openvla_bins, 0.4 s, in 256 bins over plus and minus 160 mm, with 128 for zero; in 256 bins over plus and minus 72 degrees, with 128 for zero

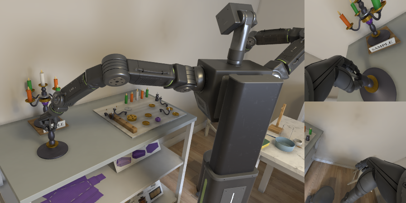R 524 -242 1500, -9 91 41, -24 -42 87, 81, tips 13 -10 103, 18 89 104, 3 90 105, -11 90 102, -24 88 86. L -469 127 1078, -7 91 41, 95 19 -24, 18, tips 15 -24 104, 20 -55 105, 4 -54 105, -8 -34 49, -18 -34 44. Base. Camera 1543, 9 -91 -42

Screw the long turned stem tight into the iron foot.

128 128 128 128 128 128 255 128 128 128 128 128 128 128 128 128 128 128 128 128 128 128 128 129 129 122 184 154 12 127 132 129 128 127 128 128 127 128 128 127 127 128 128 128 128 128 128
